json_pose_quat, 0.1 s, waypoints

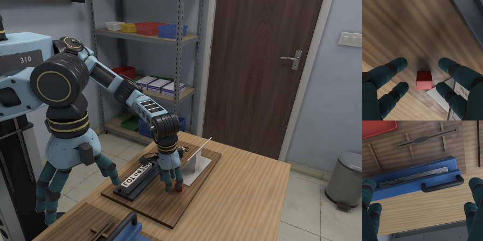R 590 -173 281, 0 0 -100, 21 98 0, 112, tips 19 -66 131, 19 66 131, -19 66 131, -19 -66 131. L 589 161 61, 6 8 -99, -76 65 0, 38, tips 19 27 131, 19 -27 131, -19 -27 131, -19 27 131. Base. Camera 915 -397 623, -42 78 -46, 87 49 5
{"right": {"position": [0.590, -0.173, 0.281], "rotation": [0.002, -0.104, -0.995, 0.001], "gripper": 0.112, "thumb": [0.019, -0.066, 0.131], "index": [0.019, 0.066, 0.131], "middle": [-0.019, 0.066, 0.131], "ring": [-0.019, -0.066, 0.131]}, "left": {"position": [0.589, 0.161, 0.061], "rotation": [0.046, -0.420, 0.906, 0.023], "gripper": 0.038, "thumb": [0.019, 0.027, 0.131], "index": [0.019, -0.027, 0.131], "middle": [-0.019, -0.027, 0.131], "ring": [-0.019, 0.027, 0.131]}, "base": [0.000, 0.000, 0.000]}

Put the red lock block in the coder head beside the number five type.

{"right": {"position": [0.590, -0.172, 0.281], "rotation": [0.001, -0.102, -0.995, 0.002]}, "left": {"rotation": [0.049, -0.421, 0.905, 0.024], "gripper": 0.037, "thumb": [0.019, 0.027, 0.130], "middle": [-0.019, -0.028, 0.131], "ring": [-0.019, 0.028, 0.132]}}
